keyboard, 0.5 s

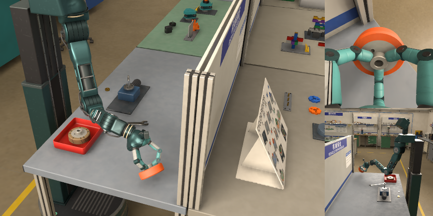R -30 977 1041, 43 68 -60, -90 35 -26, 24, tips 0 -21 136, 18 10 136, -18 10 136. Base. Camera 1059, 1 55 83, 100 -2 0

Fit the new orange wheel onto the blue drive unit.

> r23 s1 x15
